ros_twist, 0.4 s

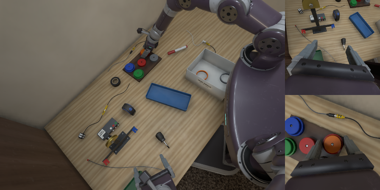R 595 -371 33, 49 5 -87, 10 -99 0, 72. L 379 283 221, 46 -50 -73, -76 -65 -3, 94. Base. Camera 321 277 842, 23 -38 -90, -96 -26 -14

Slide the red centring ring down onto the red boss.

right_twist: {linear: {x: 0.000, y: 0.000, z: -0.001}, angular: {x: 0.01, y: 0.00, z: 0.00}}
right_gripper: {position: 0.032}
left_twist: {linear: {x: 0.000, y: 0.000, z: 0.000}, angular: {x: 0.00, y: 0.00, z: 0.00}}
left_gripper: {position: 0.094}
cmd_vel: {linear: {x: 0.000, y: 0.000}, angular: {z: 0.000}}
